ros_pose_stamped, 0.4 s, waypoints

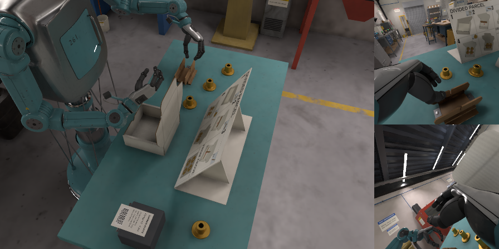R 385 -1 228, -8 97 21, 94 0 34, 24, tips 15 27 124, 21 66 126, 4 66 125. L 468 271 97, -3 -50 -87, -100 5 1, 24, tips 15 -28 124, 21 -66 125, 4 -66 125. Base. Camera 772 -843 1057, -18 60 -78, 96 27 -1
right_pose: {position: {x: 0.3851, y: -0.0014, z: 0.2283}, orientation: {x: -0.337, y: -0.529, z: -0.622, w: 0.469}}
right_gripper: {position: 0.0239}
right_thumb: {thumb_x: 0.0148, thumb_y: 0.0272, thumb_z: 0.1245}
right_index: {index_x: 0.0211, index_y: 0.0658, index_z: 0.1255}
right_middle: {middle_x: 0.0042, middle_y: 0.0662, middle_z: 0.1249}
left_pose: {position: {x: 0.4682, y: 0.2711, z: 0.0973}, orientation: {x: 0.666, y: -0.700, z: 0.177, w: 0.190}}
left_gripper: {position: 0.0236}
left_thumb: {thumb_x: 0.0151, thumb_y: -0.0276, thumb_z: 0.1242}
left_index: {index_x: 0.0210, index_y: -0.0663, index_z: 0.1253}
left_middle: {middle_x: 0.0042, middle_y: -0.0662, middle_z: 0.1254}
base: {forward: 0.0000, left: 0.0000, turn_left: 0.000}

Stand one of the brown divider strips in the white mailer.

right_pose: {position: {x: 0.3850, y: -0.0015, z: 0.2285}, orientation: {x: -0.337, y: -0.529, z: -0.622, w: 0.469}}
right_gripper: {position: 0.0242}
right_thumb: {thumb_x: 0.0147, thumb_y: 0.0275, thumb_z: 0.1246}
right_index: {index_x: 0.0211, index_y: 0.0661, index_z: 0.1256}
right_middle: {middle_x: 0.0042, middle_y: 0.0663, middle_z: 0.1249}
left_pose: {position: {x: 0.4705, y: 0.2684, z: 0.0456}, orientation: {x: 0.663, y: -0.703, z: 0.176, w: 0.191}}
left_gripper: {position: 0.0241}
left_thumb: {thumb_x: 0.0153, thumb_y: -0.0274, thumb_z: 0.1243}
left_index: {index_x: 0.0210, index_y: -0.0656, index_z: 0.1256}
base: {forward: 0.0000, left: 0.0003, turn_left: 0.000}
